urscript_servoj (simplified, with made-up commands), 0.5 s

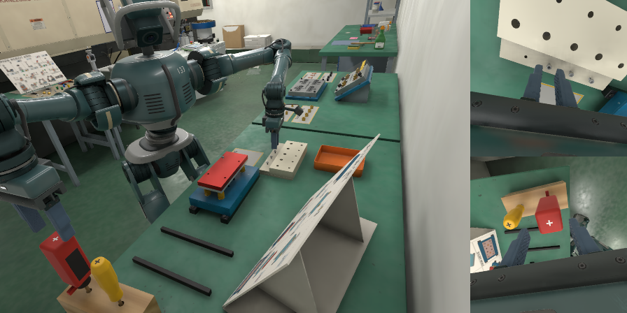R joints 121 59 -110 72 -77 102 -107, 494 -444 252, 0 1 -100, -88 -48 0, 62. L joints 108 67 -119 126 -91 76 87, 356 275 60, -1 0 -100, 50 -87 0, 20. Torso joints 354. Base. Camera 963 -400 565, -67 53 -52, 65 75 -9
right: servoj([2.1166, 1.0350, -1.9149, 1.2629, -1.3432, 1.7758, -1.8662])
right: rq_move(112)
left: servoj([1.8835, 1.1751, -2.0786, 2.1962, -1.5957, 1.3256, 1.5167])
left: rq_move(208)
set_torso([0.354])
set_base([0.000, 0.000, 0.0000])

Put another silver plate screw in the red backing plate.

left: servoj([1.8894, 1.1614, -2.1250, 2.1931, -1.6170, 1.2878, 1.5276])
left: rq_move(207)
set_base([0.000, 0.000, 0.0004])
